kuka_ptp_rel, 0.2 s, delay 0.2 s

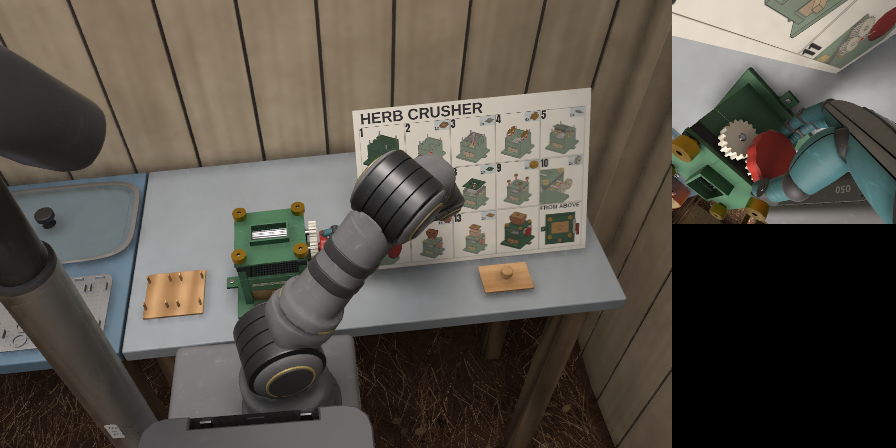R joints 73 35 33 113 19 75 37, 334 -72 104, -4 100 -1, 1 -1 -100, 54, tips 13 6 104, 18 72 105, 3 74 105. Torso joints 531. Base. Camera -373 -85 956, 66 0 -75, -6 -100 -5

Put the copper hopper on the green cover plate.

GRIP(71.4)
SET_index({index_x 0.0, index_y 1.4, index_z 0.0})
